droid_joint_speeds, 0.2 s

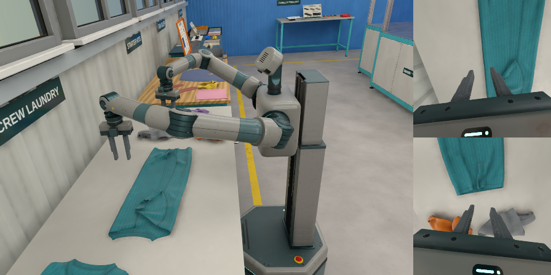R joints 119 32 -106 97 113 -87 -9, 606 -160 991, 2 1 -100, 94 -34 2, 44. L joints 112 26 -105 59 109 -94 -58, 754 253 991, 1 -1 -100, -100 -1 -1, 46. Torso joints 557. Base. Camera 286 1347 1632, 7 -89 -46, -100 -5 -6

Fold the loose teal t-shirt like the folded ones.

[0.08, 0.09, -0.01, 0.34, -0.06, 0.18, 0.64, 0.65, 0.02, -0.05, 0.02, 0.20, 0.02, 0.11, 0.73, 0.64, -0.001, 0.000, 0.000, 0.00]
